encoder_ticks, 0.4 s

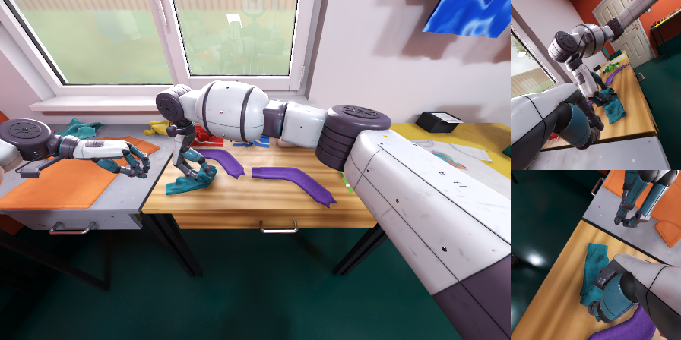R joints 121 3 -86 76 84 -91 -10, 715 184 797, -7 -57 -82, 10 81 -58, 16, tips 21 40 153, 31 76 154, 6 77 154. L joints 84 79 -51 99 134 -55 -68, 691 391 826, 15 -33 -93, -35 86 -37, 0, tips 18 -50 152, 31 -60 154, 6 -65 154. Torso joints 267. Base. Head 0 42. Camera 265 0 1222, 74 0 -67, 0 -100 0
3430,2077,1066,2913,3008,1018,1936,16,21,40,153,31,76,154,6,77,154,3007,2944,1464,3178,3573,1426,1272,0,18,-50,152,31,-60,154,6,-65,154,267,0,0,2048,2049,2525

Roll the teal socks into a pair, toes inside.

3388,2154,1124,2999,3004,1143,1927,25,22,36,153,30,80,155,6,81,155,3007,2944,1464,3178,3572,1425,1272,0,20,-51,151,32,-65,155,6,-65,154,268,0,0,2048,2049,2525
